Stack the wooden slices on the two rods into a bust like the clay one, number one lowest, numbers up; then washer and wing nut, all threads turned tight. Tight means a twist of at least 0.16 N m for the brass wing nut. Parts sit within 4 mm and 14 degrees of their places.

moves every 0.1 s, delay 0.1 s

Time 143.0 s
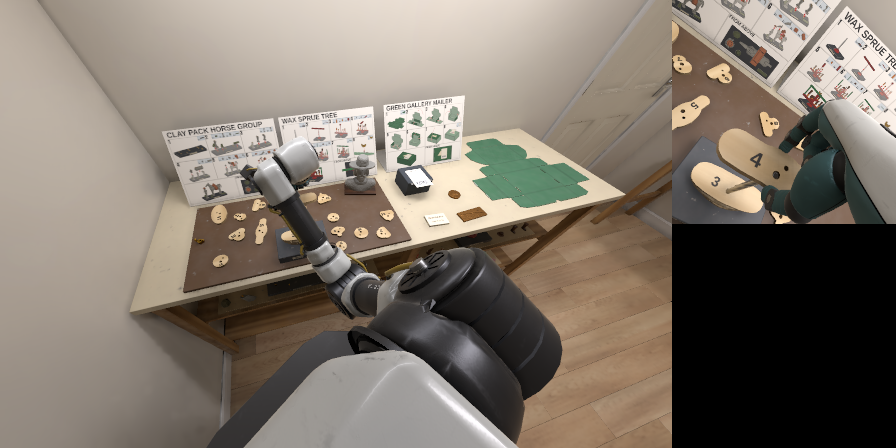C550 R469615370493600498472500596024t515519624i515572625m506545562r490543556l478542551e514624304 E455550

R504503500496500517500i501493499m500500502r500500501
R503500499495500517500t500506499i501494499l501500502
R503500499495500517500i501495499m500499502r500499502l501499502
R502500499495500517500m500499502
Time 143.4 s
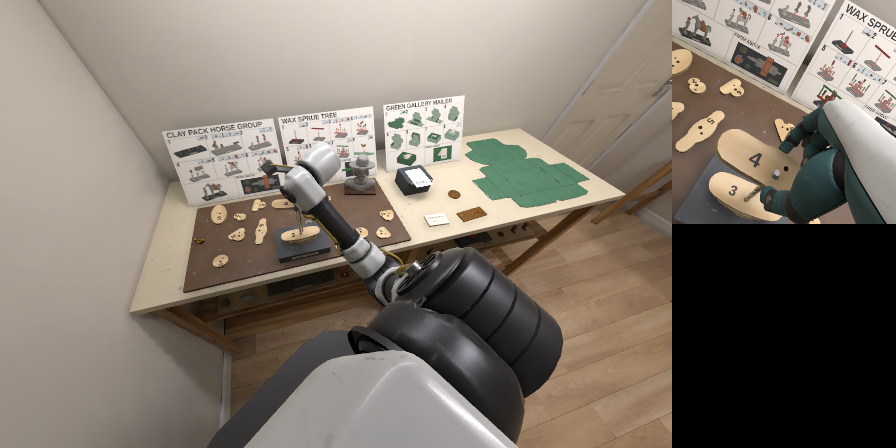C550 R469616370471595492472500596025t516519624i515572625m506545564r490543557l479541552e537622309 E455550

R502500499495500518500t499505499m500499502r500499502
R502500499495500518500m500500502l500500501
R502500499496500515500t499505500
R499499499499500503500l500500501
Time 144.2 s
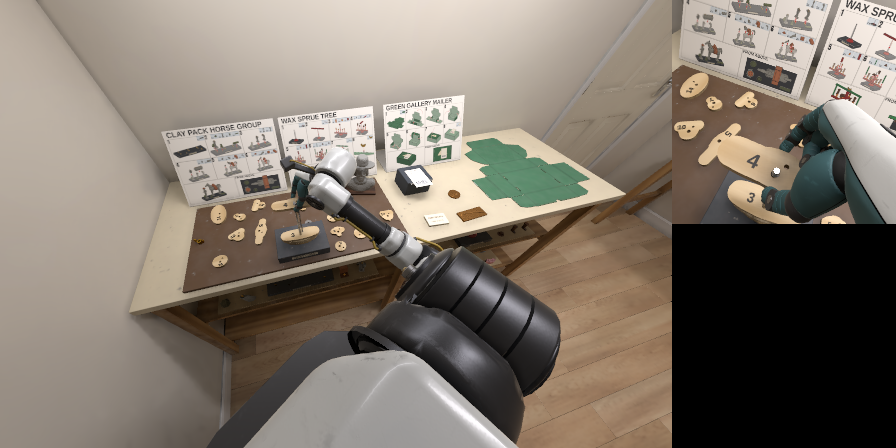C550 R469617370458590488472500596024t514519625i515573625m506544567r490542560l478541554e553616311 E455550

R501505499499500502500
R501505499499500503500
R500504499
R499503499500500502500
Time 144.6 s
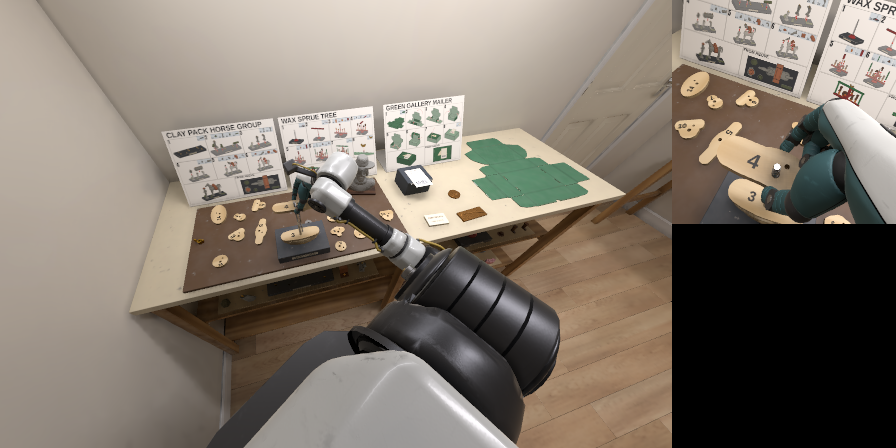C550 R469619370456589487472500596024t515519625i515573625m506544568r490542560l478541554e555616310 E455550

hold
R499500499500500500500
hold
hold
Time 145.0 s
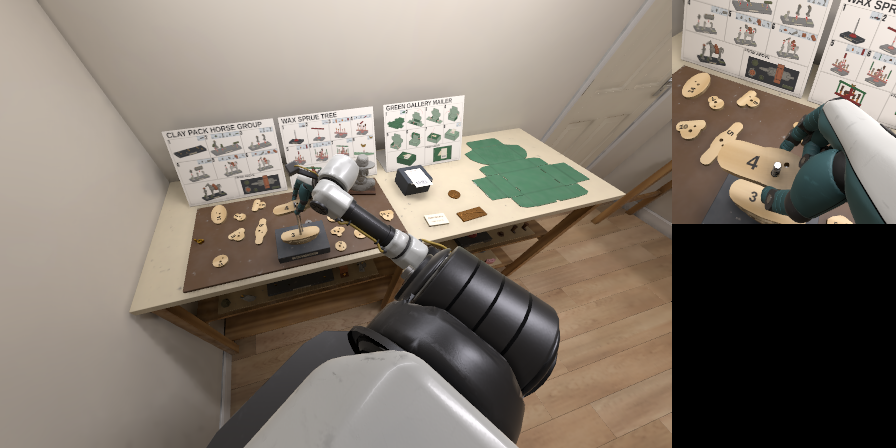C550 R469620370455588487472500596024t515519625i515573625m506544568r490542560l478541554e556615310 E455550

R499497499501500498500t500508499i501491499
R499495499501500496500t501512498i502487498m500500498r500500498l500500499
R498494498501500496500m500500497l500501498
R498494498r500501497
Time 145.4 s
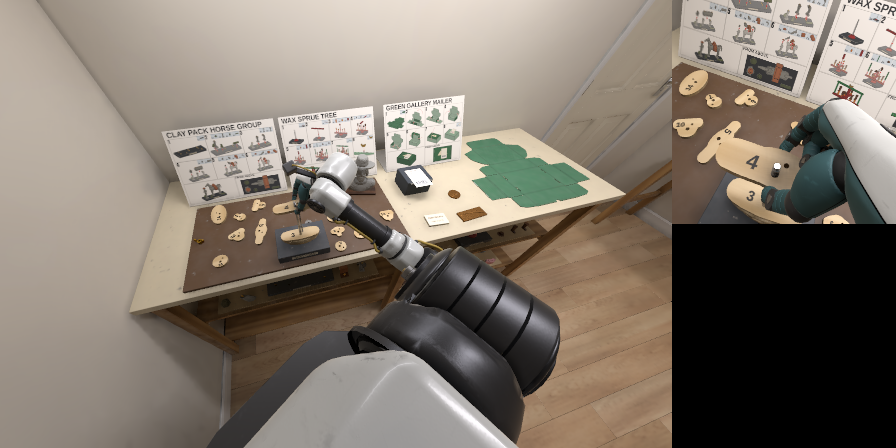C550 R469619370458590488472500596023t515520625i515572625m506544566r490542559l478541553e553617310 E455550

R499493499m500500497l500501498
R500494499t501512498m500501498r499501498
hold
hold
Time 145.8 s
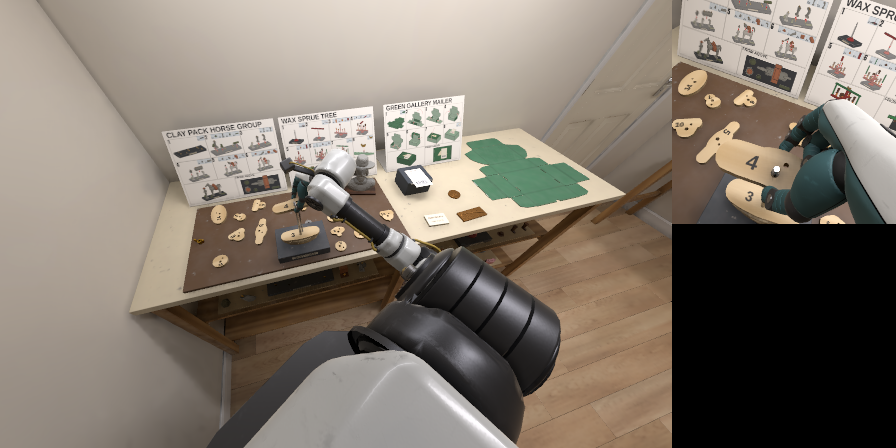C550 R469618370459590488472500596024t515520625i515572625m506545563r490543557l478542551e552616310 E455550

R499498499
hold
hold
hold
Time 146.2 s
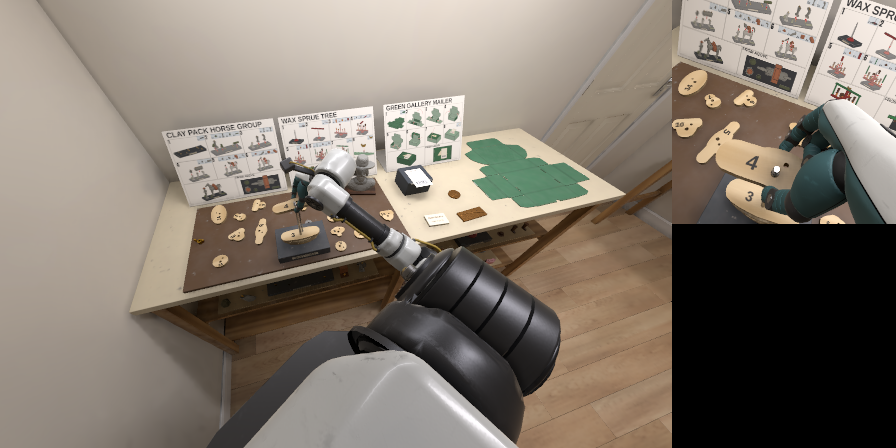C550 R469618370459590488472500596024t515520625i515572625m506545563r490543556l478542551e552616311 E455550

R500499499499502505500
R500500499498502509500
R500502499498500508500
R499502499499498504500
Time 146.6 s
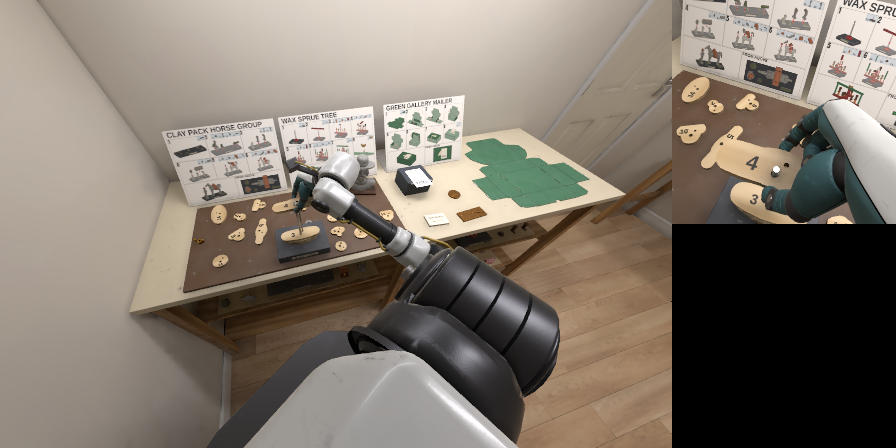C550 R470618370452587487474500596024t515520625i515572625m506545563r490543556l478542551e558614311 E455550

R499502499499502501500
R499501498500506501500
R498501498500502501500
R498501499500495501500
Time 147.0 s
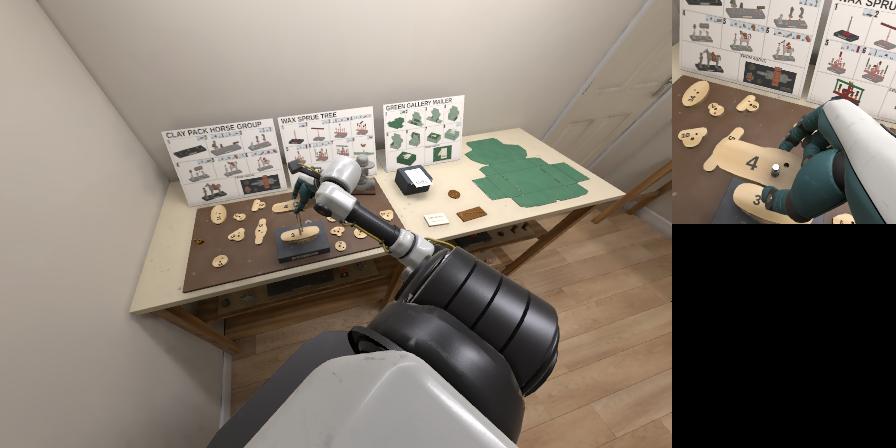C550 R469619370449585488477500597024t514520625i515572625m506545563r490543556l478542551e560613310 E455550

R499502500499496502500
R500503499499501503500
hold
hold
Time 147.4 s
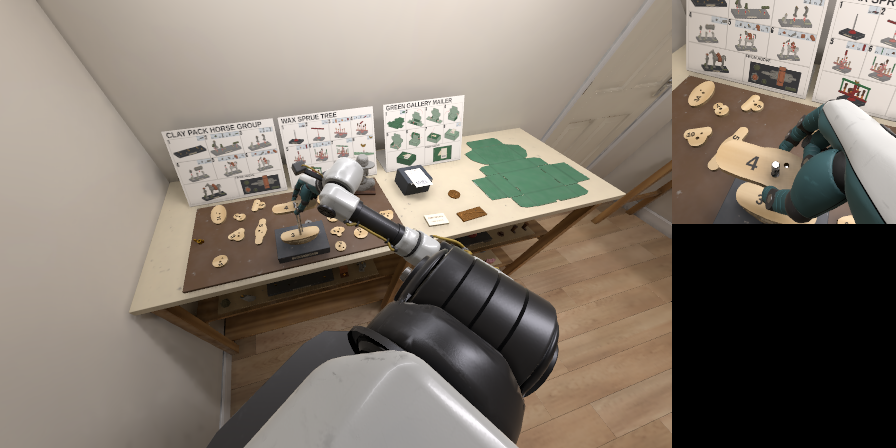C550 R469620370447584486474500597024t514520625i515572625m506545563r490543556l478542551e563611310 E455550

hold
R499499499
R499501499
R499510499t503512498
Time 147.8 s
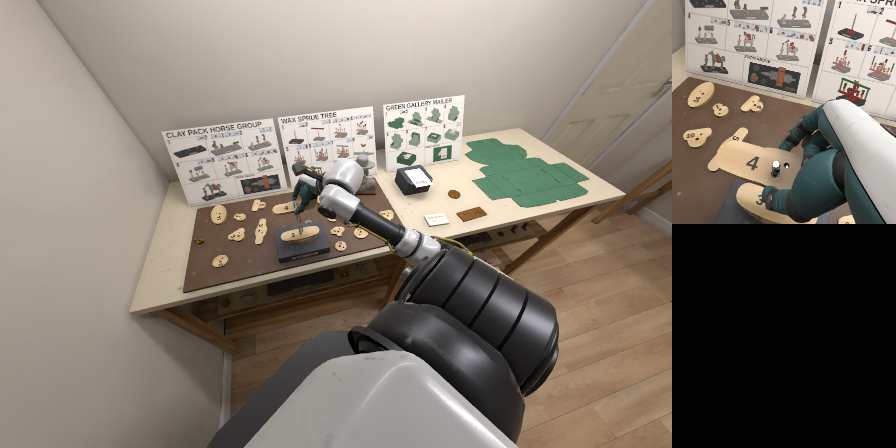C550 R469620370447584486475500597024t514520625i515572625m506545563r490543556l478542551e564611310 E455550

R498521499
R498531499
R499535499
R499537499
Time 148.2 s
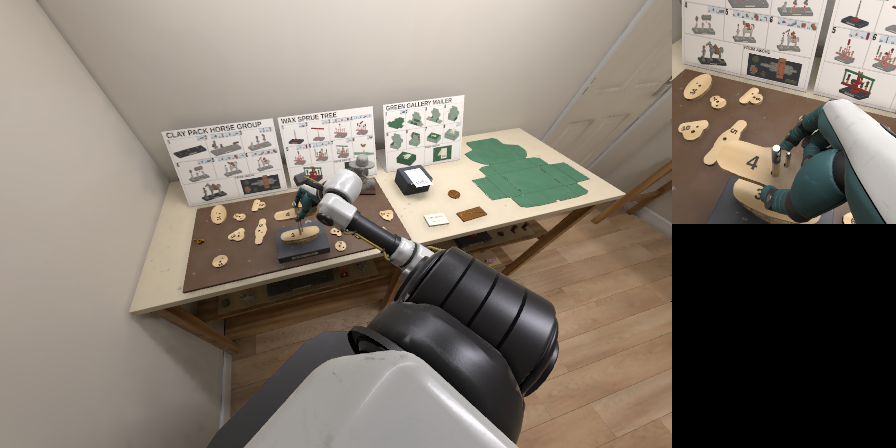C550 R469631370447584486474500597024t515520625i515572625m506545563r490543556l478542551e560617303 E455550

R499536499
R499535499
R499533499
R499526499
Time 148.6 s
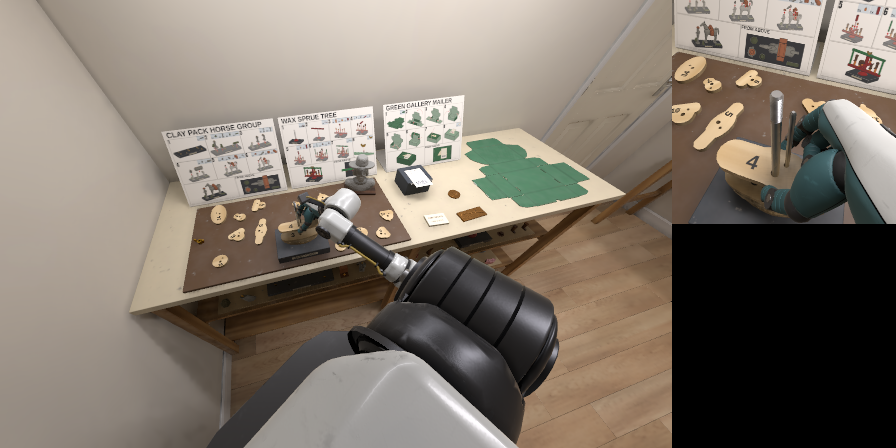C550 R469646370447583486474500597024t516520625i515572625m506545563r490543556l478542551e557623296 E455550

R499518499t501509498i501491498
R499509499t500503500i500497500
Rt500499500i500501500
Rt500497500i500503500
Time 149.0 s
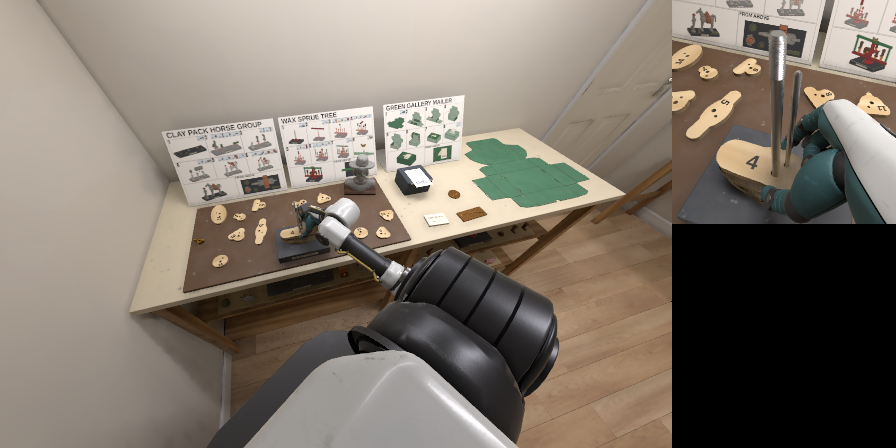C550 R469651370447584486474500597025t515519625i515573626m506545563r490543556l478542551e556624294 E455550

Rt500495500i500504500
hold
Rm500499502r500499502l500499501
Rt500499500i500501500m500499506l501498503
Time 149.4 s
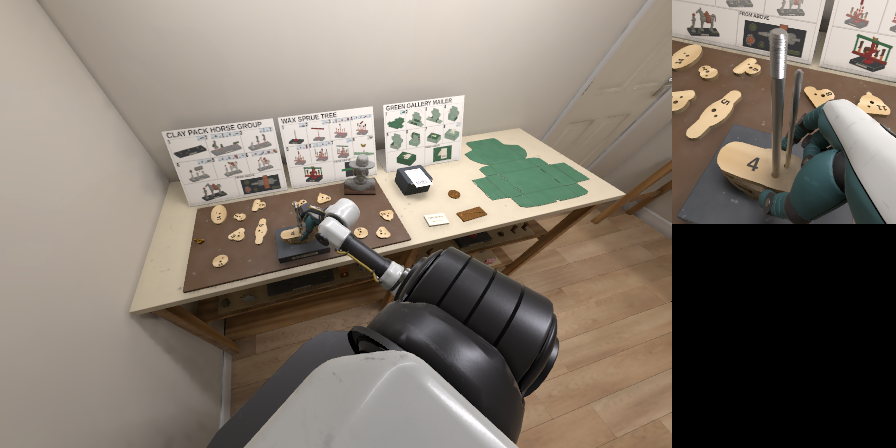C550 R469651370447584486475500597031t515515625i515577626m506545563r490542557l478542551e555624294 E455550

Rt500501500r500498506l501498506
Ri500501500m500500506r500500504l500500504
Rm500500506r500499503l500500503
Rr500500502l500500502
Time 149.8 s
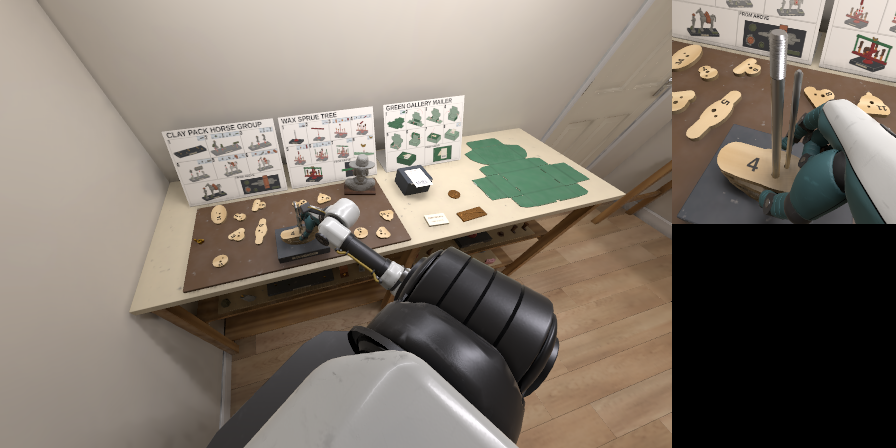C550 R469651370447584486475500597030t515515625i515578626m506544571r490541562l478540557e555624294 E455550

Rr500500502
R499499499r500500502
Rr500500502l501500501
hold
R498499500r500500502
Rl500499501
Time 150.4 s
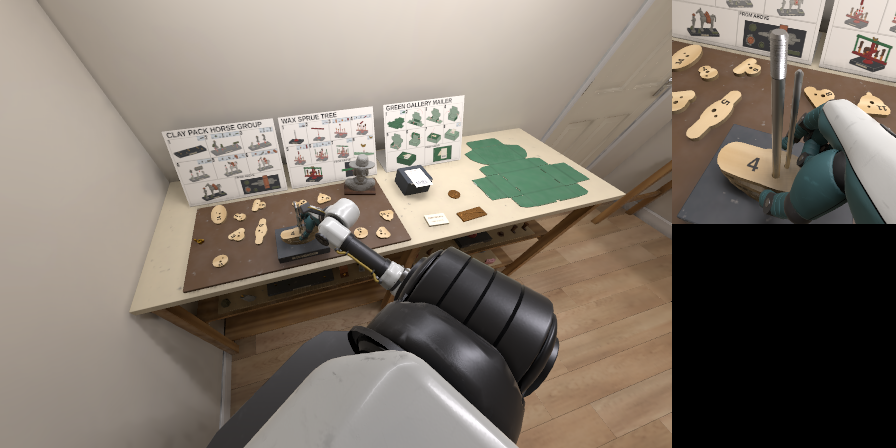C550 R469651370447584486475500597030t515515625i515578626m506544574r490541565l479540559e555624294 E455550

hold
hold
R507493501t500498500i500502500
R515487504500501500500
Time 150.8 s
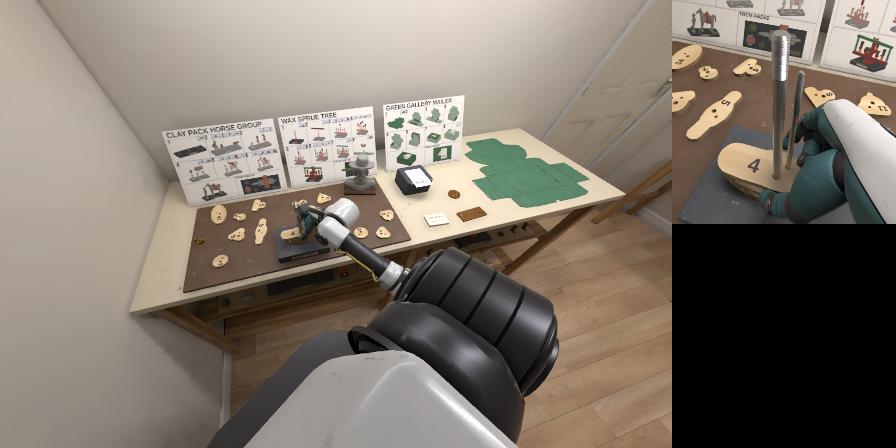C550 R469651370447584486475500597030t515515625i515578626m506544574r490541566l478539560e555624294 E455550

R522481510500505499500
R523479516501510497500
R517477520501514495500
R510478521501516493500
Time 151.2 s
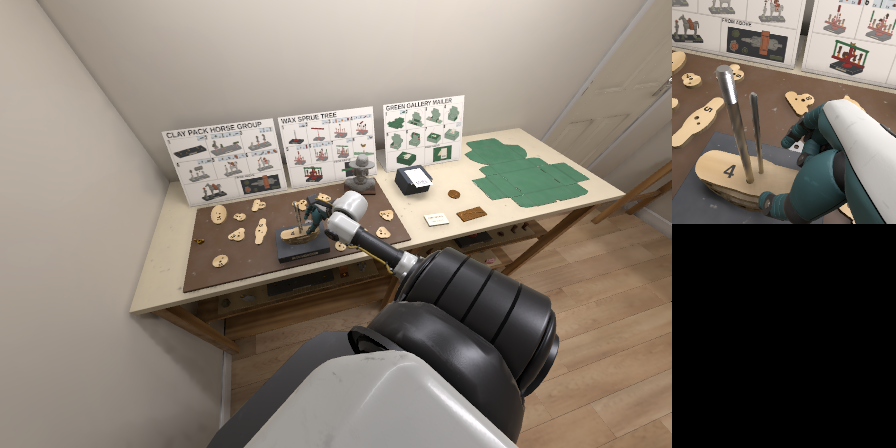C550 R477645374447584490481500598033t515514625i515580626m506544574r490541566l478539560e565617299 E455550

R504478522500518493500
R500480521500518493500
R498481521500518493500
R497483521500518492500
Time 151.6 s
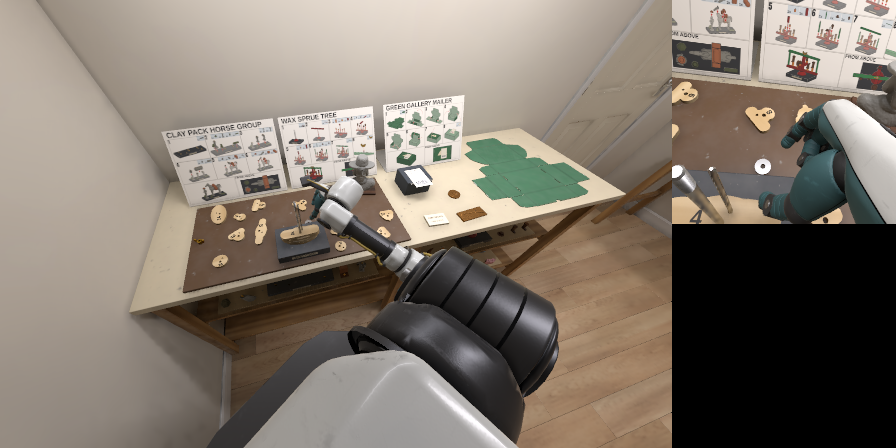C550 R480637383454589502504500600033t515514625i515580626m506544574r490541566l478539560e556619303 E455550

R495485521499518492500
R492488520498518492500
R488492519497518492500
R484498516497517492500
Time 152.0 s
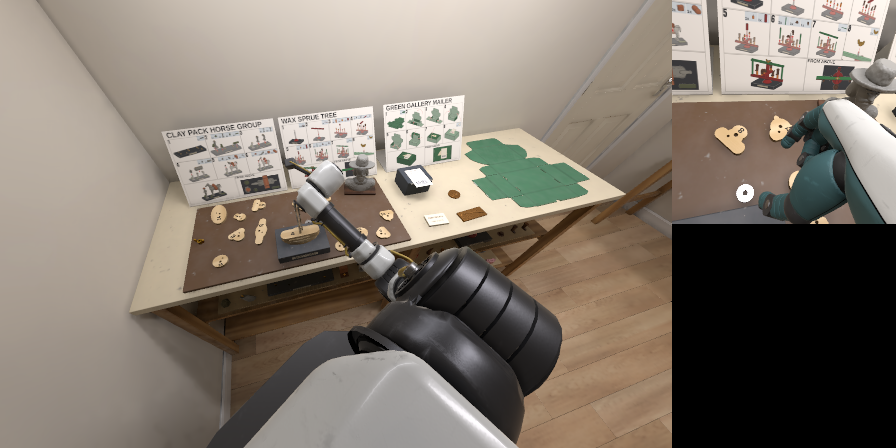C550 R479631393466593511532500595033t515514625i515580626m506544574r490541566l478539560e529623308 E455550

R483503510498514493500
R485505504498510495500
R491503500499506497500
hold
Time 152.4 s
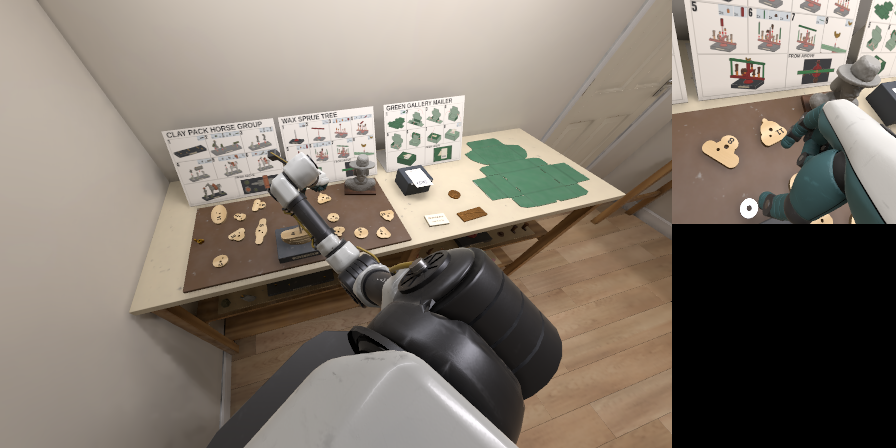C550 R474633398476596512548501588033t515514625i515580626m506544574r490541566l478539560e513621308 E455550

R500499498
hold
hold
hold
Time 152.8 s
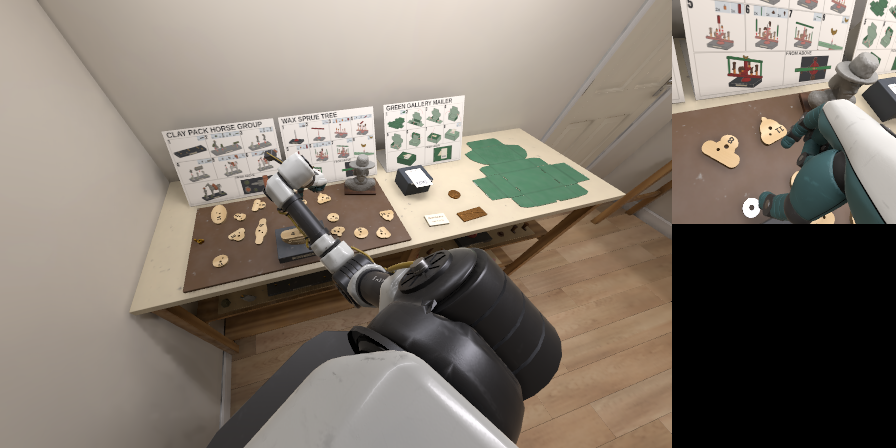C550 R474633398477596513549500587033t515514625i515580626m506544574r490541566l478539560e513621308 E455550

hold
R500497498
hold
hold
hold
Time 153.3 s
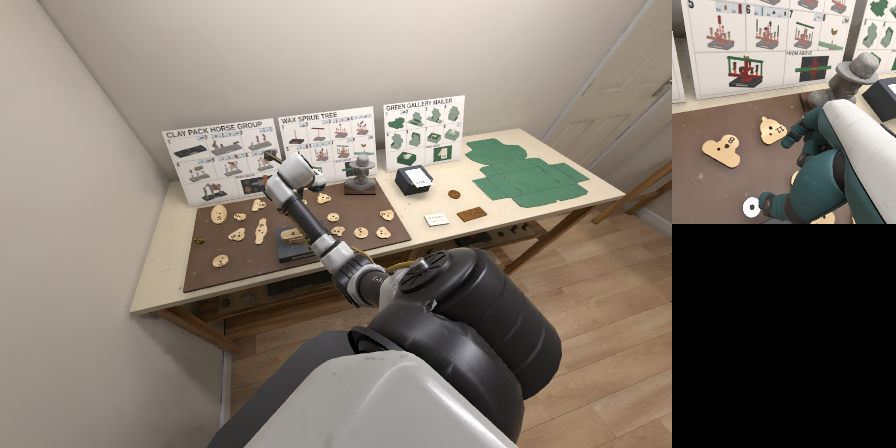C550 R473633397477596513549500587033t515514625i515580626m506544574r490541566l478539560e513621308 E455550

B503501500
B511505501
B521510501
B531514501
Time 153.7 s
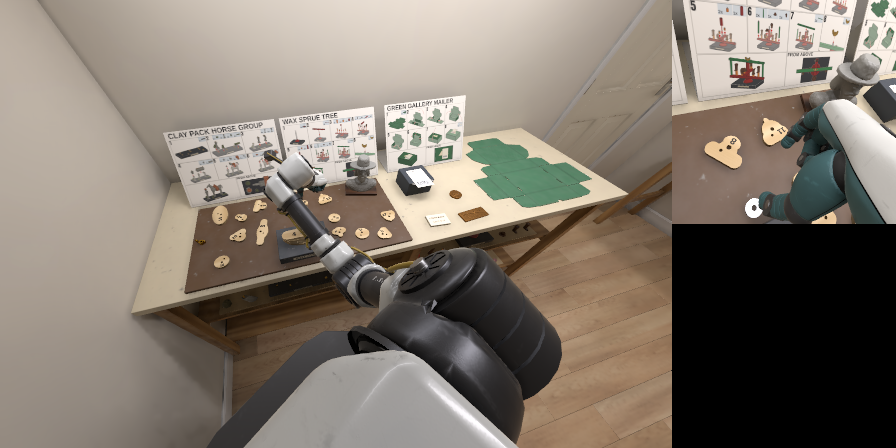C550 R473633398476596513549500587033t515514625i515580626m506544574r490541566l478539560e512621308 E455550

B537517502
B538518503
B535517502
B529513501
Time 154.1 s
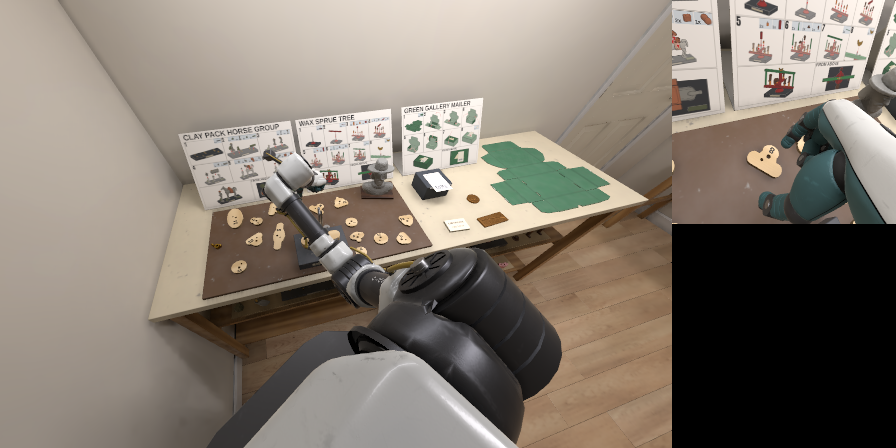C550 R474633397477597513549500587033t515514625i515580626m506544574r490541566l478539560e514621307 E455550

B519509501
hold
hold
hold
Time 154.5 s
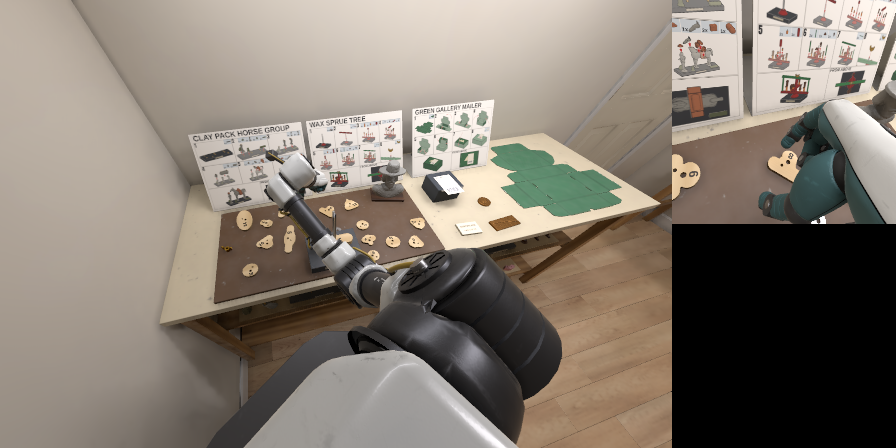C550 R475633397477596513549500587033t515514625i515580626m506544574r490541566l478539560e516621307 E455550

hold
hold
hold
hold
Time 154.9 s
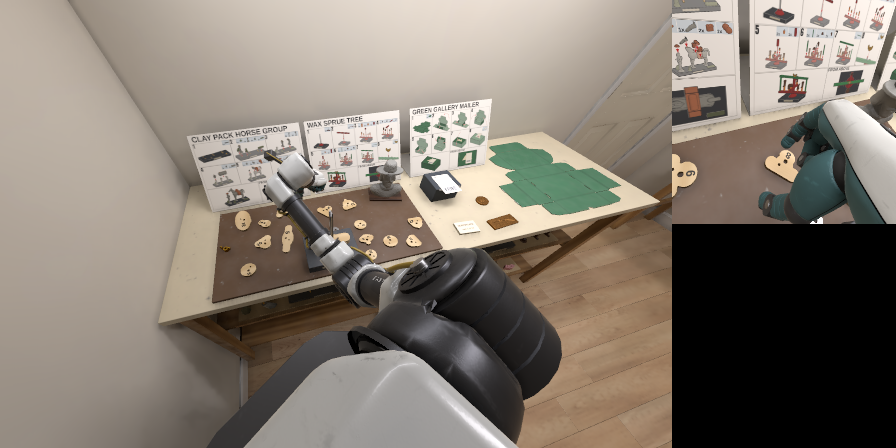C550 R473633397477596513549500587033t515514625i515580626m506544574r490541566l478539560e512621308 E455550

hold
hold
hold
hold
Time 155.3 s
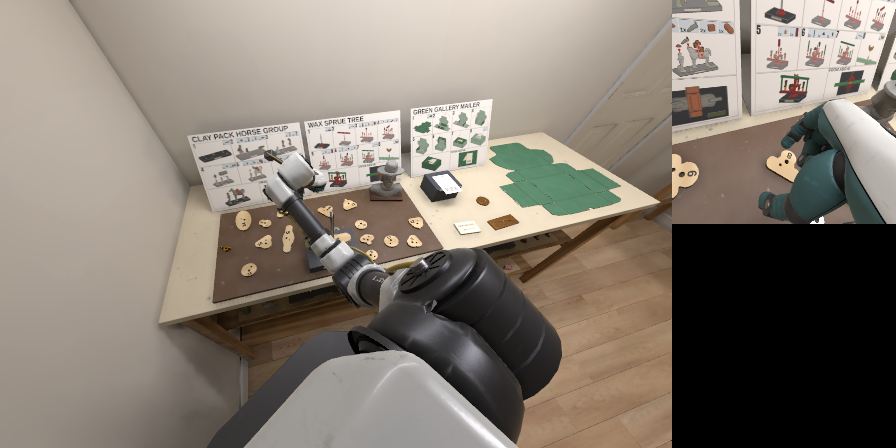C550 R474633397477596513549500587033t515514625i515580626m506544574r490541566l478539560e513621308 E455550

R493504497499505499500
R486511495499510498500
R480516489498515497500
R478517484498518497500
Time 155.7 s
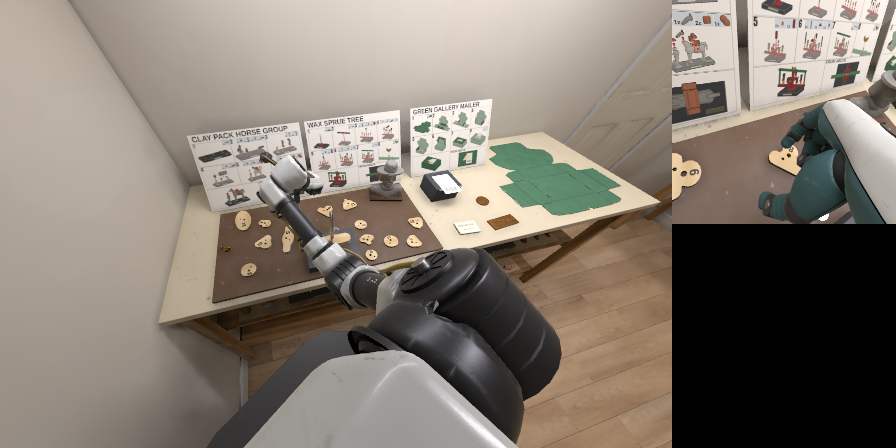C550 R469637396480597514559501581033t515514625i515580626m506544574r490541566l478539560e505620306 E455550

R480516480498520497500
R484515479499521498500
R487512479499520499500
R488511478499520499500
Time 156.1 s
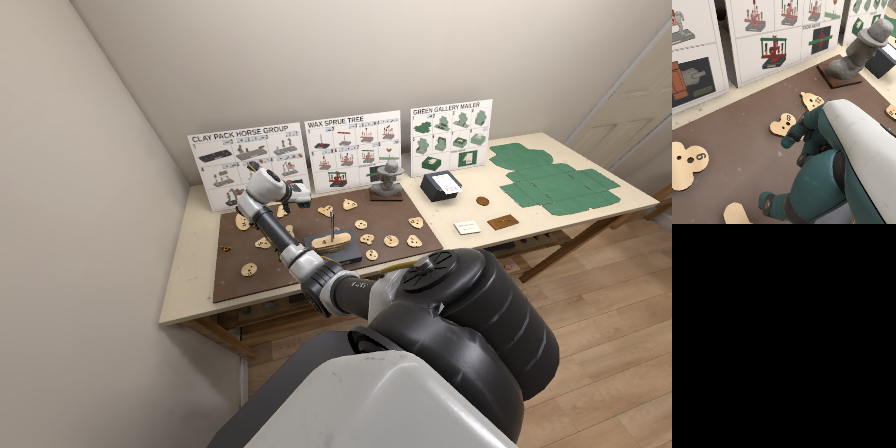C550 R463644388487598516579500561033t515514625i515580626m506544574r490541566l478539560e494618301 E455550

R488509478499520499500
R489509477499521499500
R490509478499521499500
R490509478499521500500
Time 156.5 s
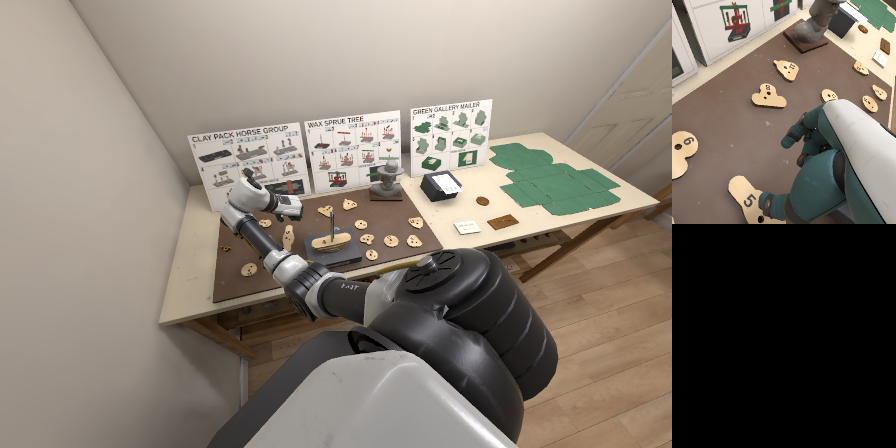C550 R459648381493598517592500540033t515514625i515580626m506544574r490541566l478539560e488615299 E455550

R491510478499520500500
R492510478499519500500
R494511482499516500500
R495510486499512500500
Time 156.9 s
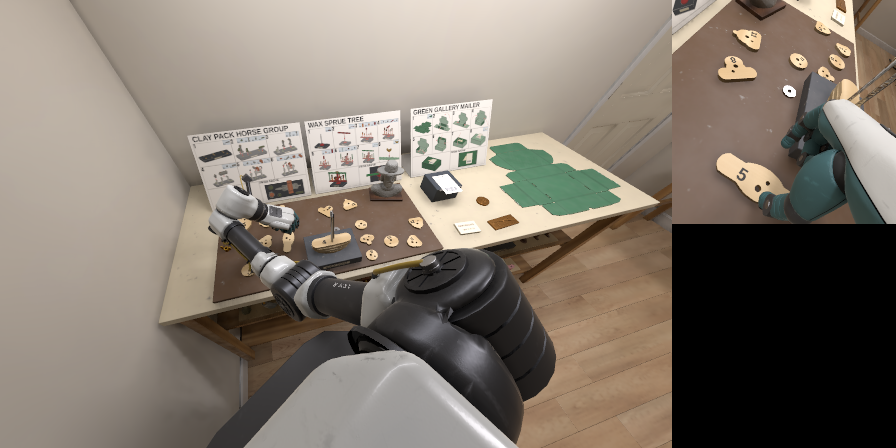C550 R456653372498598517599500511033t515514625i515580626m506544574r490541566l478539560e481611298 E455550

R497507492500506500500
hold
hold
hold
